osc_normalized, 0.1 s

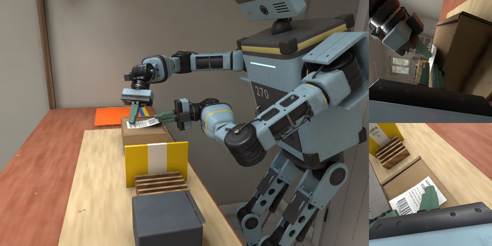R 613 -71 96, 28 59 -76, 90 -43 0, 0. L 520 -69 99, 99 -1 -14, -14 0 -99, 8. Base. Camera 680 895 385, -25 -92 -29, -97 26 3

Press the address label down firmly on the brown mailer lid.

[0.001, 0.000, 0.003, 0.000, 0.000, 0.000, 1.00, -0.055, 0.005, 0.010, 0.000, 0.000, 0.000, 0.84, 0.000, 0.000, 0.000]
